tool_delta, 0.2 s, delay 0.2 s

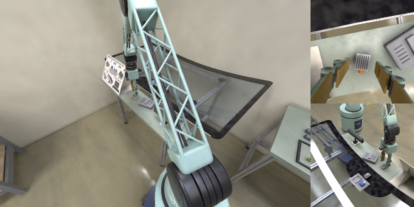R -195 672 878, 0 100 0, 39 0 -92, 72. Camera 683, 0 69 73, 100 0 0

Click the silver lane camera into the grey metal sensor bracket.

R500500533500500500482
